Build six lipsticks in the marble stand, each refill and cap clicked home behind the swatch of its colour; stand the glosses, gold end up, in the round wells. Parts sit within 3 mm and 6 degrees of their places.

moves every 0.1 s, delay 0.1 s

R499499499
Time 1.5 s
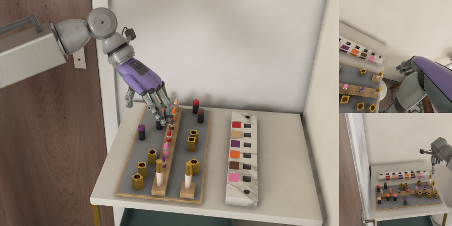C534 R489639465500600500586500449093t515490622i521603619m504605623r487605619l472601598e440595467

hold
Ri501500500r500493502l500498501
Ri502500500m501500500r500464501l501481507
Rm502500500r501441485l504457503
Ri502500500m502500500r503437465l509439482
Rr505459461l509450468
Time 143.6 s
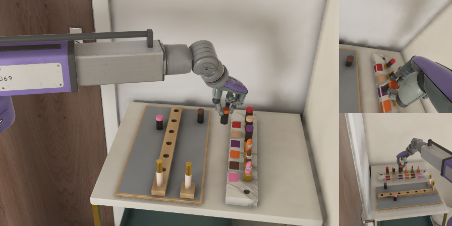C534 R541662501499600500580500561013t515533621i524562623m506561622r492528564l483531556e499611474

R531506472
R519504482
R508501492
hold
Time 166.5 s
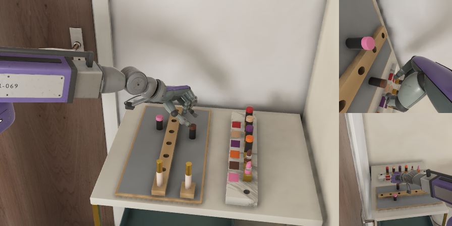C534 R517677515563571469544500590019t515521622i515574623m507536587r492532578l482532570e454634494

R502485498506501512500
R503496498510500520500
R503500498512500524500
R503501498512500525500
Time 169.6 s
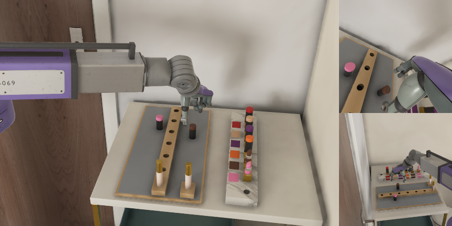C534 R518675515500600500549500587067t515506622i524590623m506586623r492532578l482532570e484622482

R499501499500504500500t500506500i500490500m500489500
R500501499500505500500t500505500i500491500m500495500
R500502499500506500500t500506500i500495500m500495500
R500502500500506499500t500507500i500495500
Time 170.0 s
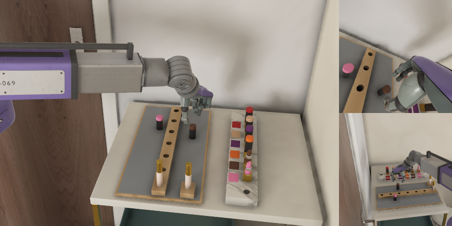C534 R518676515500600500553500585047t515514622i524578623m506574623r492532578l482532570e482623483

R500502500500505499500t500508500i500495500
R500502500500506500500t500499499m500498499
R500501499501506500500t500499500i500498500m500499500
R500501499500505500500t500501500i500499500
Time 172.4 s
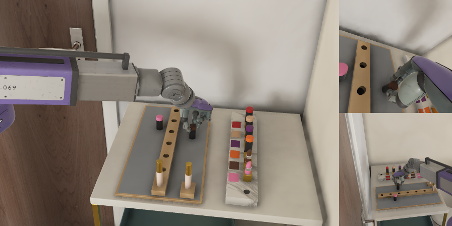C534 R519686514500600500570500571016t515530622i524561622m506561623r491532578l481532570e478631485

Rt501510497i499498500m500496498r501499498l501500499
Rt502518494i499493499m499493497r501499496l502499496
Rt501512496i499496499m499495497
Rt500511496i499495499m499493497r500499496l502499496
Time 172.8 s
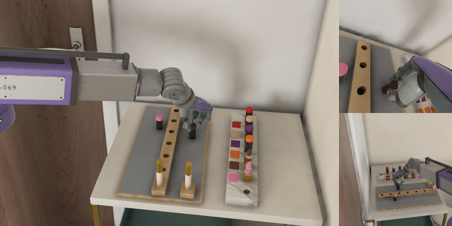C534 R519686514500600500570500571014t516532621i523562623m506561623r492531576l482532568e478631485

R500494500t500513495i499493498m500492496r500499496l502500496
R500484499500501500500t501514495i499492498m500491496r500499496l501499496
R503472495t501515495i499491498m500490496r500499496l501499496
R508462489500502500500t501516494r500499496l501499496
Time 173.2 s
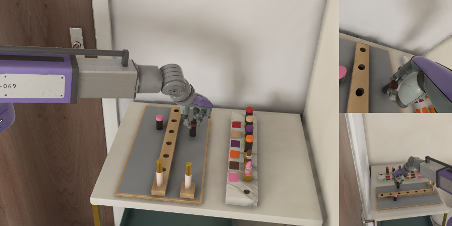C534 R519682514500600500571500571014t516532621i523561623m506561622r492530572l483531563e478629485

R515460481500503500500t501517494r500499496l501500496
R523462473500503500500t501518494m499490496r500499496
R530470466500503500500t501521492i499491497m499489495r500499496
R535479462500503500500r500500496l500500498
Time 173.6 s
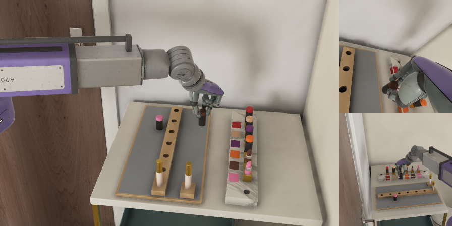C534 R525668507500600500573500568013t515532621i523561623m506560623r492529568l484530559e483616479

R537488459500504500500t502522491i498490497m500488495
R538495457500504499500r500500497
R537500458500504499500r500500497
R535502460500504500500i498489497
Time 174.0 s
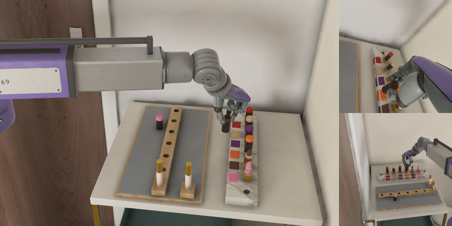C534 R541662491500600500576500565013t515533621i523561622m506560623r492529565l483530557e497611467

R530504465500503500500
R523506472499503499500
R513505483
R505502492
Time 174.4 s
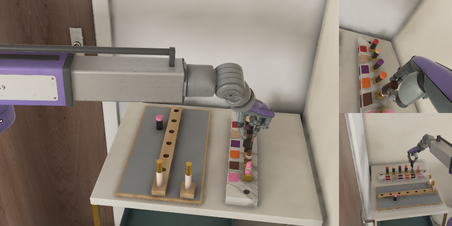C534 R554665475500600500580500561013t515533621i523561623m506560623r492528564l483530556e509613455

hold
hold
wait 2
R499501500t502524490i498488497m499486493
R498505501t502526488i498486496m499485492
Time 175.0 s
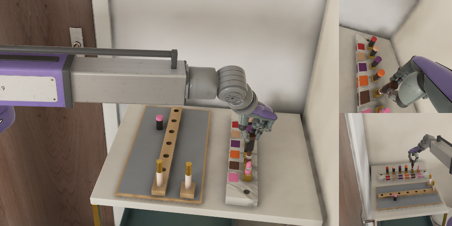C534 R555665474500600500580500560013t515533621i523561623m506560623r492528564l483530556e510614454

R498509500m499484492
R499511500t503527488
R499512499m499485493
R499512499
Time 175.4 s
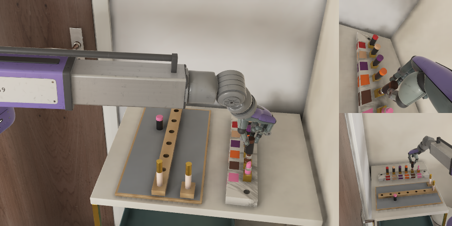C534 R555669475500600500580500560013t515532621i523561623m506560623r492528564l483530556e510617454

R499511499
R499510499
R498509500
R498507500
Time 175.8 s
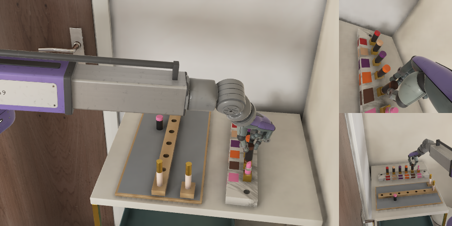C534 R555674475500600500580500560013t515533622i523561623m505560623r492528564l483530556e510621454

R499505500
R499505499
R499508499
R499510499
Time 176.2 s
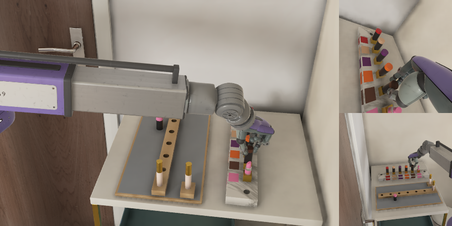C534 R555676475500600500580500560012t515533621i523561623m505560623r492528564l483530556e510624454

hold
Rt503527487m500486493
hold
hold
R499506499t501514495i499493498m500493497r500500499
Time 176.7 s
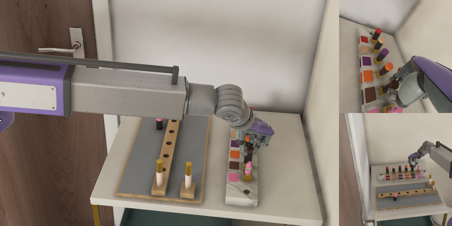C534 R555677475501600500580499560012t515533621i524561623m506560622r492528564l483530556e510624454

R499503499t500500501i499500500m499500500r500500499
R499502500t500499500i500501500m499500500r499500500
R499500500m499500500r499500500
R499498499t500500499i500501500m500501500r500500499
R499494499r500500499
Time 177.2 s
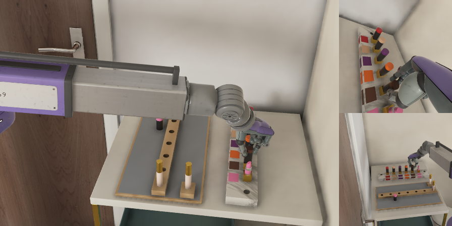C534 R555677475500600500580500560016t515530622i524562623m505561623r492528565l483530556e510624454

R498485499t500496500i500505500m500506500r501500500l500500501
R495476503t500493500i500507500m501510500r500501506l499500505
R481476514m501508500l500499507
R466483527t500497500m501504500r499500506l500501509
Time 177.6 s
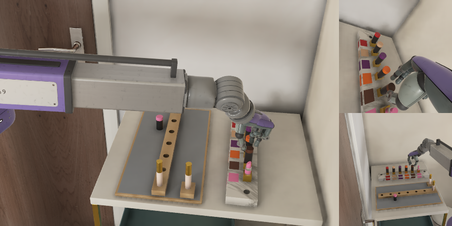C534 R554671476500600500580500560027t515526621i524568623m506569623r493529568l483530559e509620454

R455489536r499502508l500501507
R451493540t500501501r499501503
R450495541r500501503
R450497541r500501502l500501502
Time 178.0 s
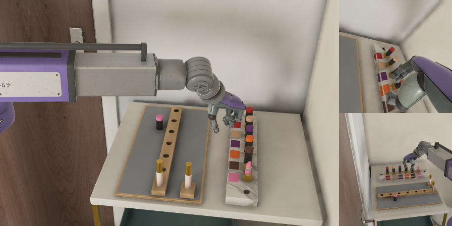C534 R536667491501600499580500560031t515524622i524570623m506571623r492530575l482531566e493615466

R449499541l500501502
R449502541r499501502l500501504
R450505541501500501500l500501502
R451509540l500501502
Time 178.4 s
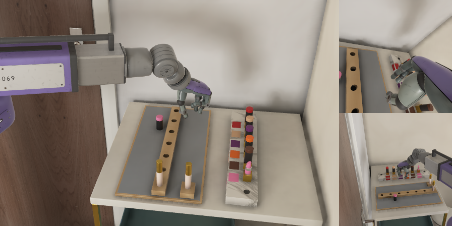C534 R515667508501600499580500560030t515525622i524570623m506571623r491531578l482532569e473615480

R453514538
R458518534
R469522524
R480522515
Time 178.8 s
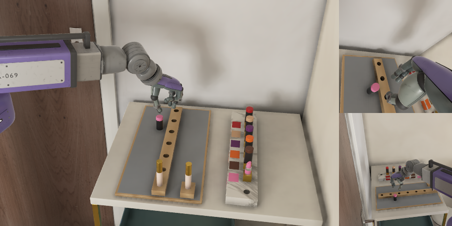C534 R499673523500600500580500560030t515525622i524570623m506571623r491531578l482532570e456619493

R491514506
R497505502
hold
hold
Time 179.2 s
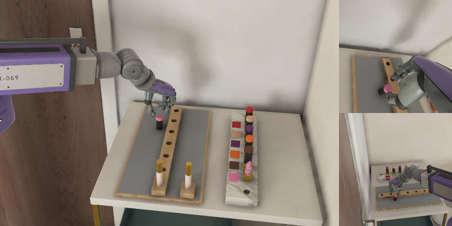C534 R493679527500600500580500560030t515525622i524570623m506571623r491531579l482532570e451625496

hold
R500506499t500504500i500498500m500497500
R499514499t500506500i500496500m500495500
R499516499
R499512499t500505500i500496500m500495500
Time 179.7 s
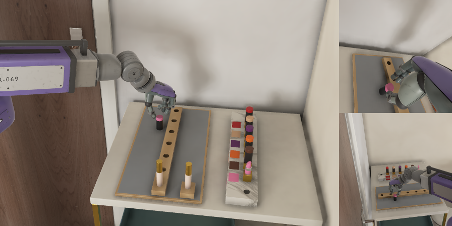C534 R494682527500600500580500560026t515528622i523568623m506568623r491531579l482532570e451627496

R500506499t500505500i500496500m500495500
Rt500505500i500496500m500495500
Rt500500499i500496500m499500500
Rt500500499i500496499
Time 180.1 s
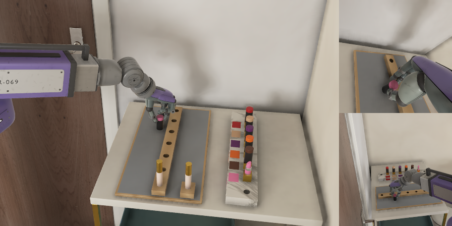C534 R494686527500600500580500560017t515532623i524564623m506563623r491531579l482532570e452630496

Rt500506498i500498500m500497499
Rt501516495i499495499m500492497r501499496l501499498
Rt502515496i499496499m500493498l501499496
Rt502514495i499494498m500493497l502499496
